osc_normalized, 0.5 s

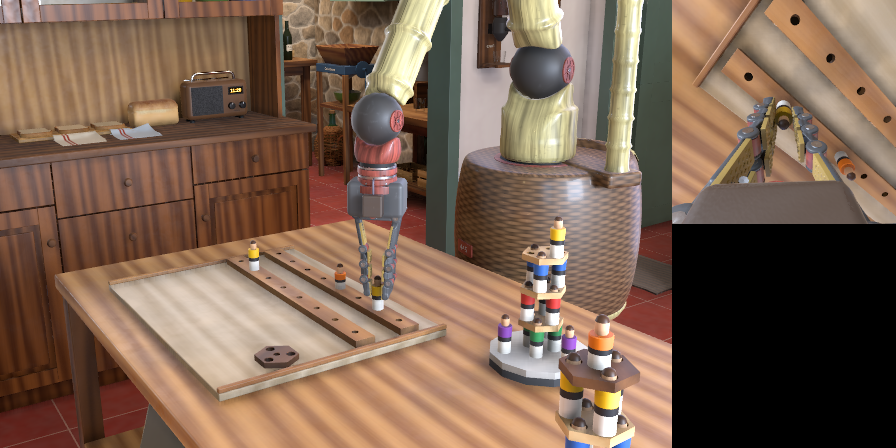R 523 305 68, 0 1 -100, 85 -53 0, 18. Base. Camera 981 1478 537, -30 -91 -28, -95 32 -2

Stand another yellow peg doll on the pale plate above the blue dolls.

[-0.005, 0.007, 0.073, 0.000, 0.000, 0.000, 0.99, 0.000, 0.000, 0.000]
